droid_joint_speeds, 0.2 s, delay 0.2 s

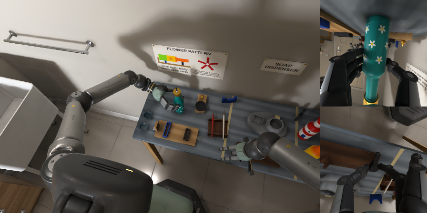R joints 100 63 -123 125 -58 -17 32, 438 -284 56, 18 8 -98, -41 91 0, 18, tips 0 -18 145, 23 90 139, 0 18 146, -23 90 139. L joints 65 39 -88 66 -37 55 -57, 588 81 93, -10 -94 -32, 99 -11 -1, 47, tips 0 35 145, 23 -29 146, 0 -30 146, -23 -27 146. Torso joints 743. Base. Camera 115 -157 1050, 38 30 -88, 37 -92 -15

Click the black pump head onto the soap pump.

[0.11, 0.00, -0.04, 0.04, -0.03, 0.05, 0.04, 0.97, 0.000, 0.000, 0.000, 0.000, -0.005, 0.005, 0.000, 0.000, 0.000, 0.000, -0.006, -0.001, -0.01, -0.01, -0.01, -0.02, 0.01, 0.01, -0.01, 0.75, 0.000, 0.000, 0.000, 0.000, 0.000, 0.000, 0.000, 0.000, 0.000, 0.000, 0.000, 0.000, 0.008, 0.000, 0.000, 0.00]
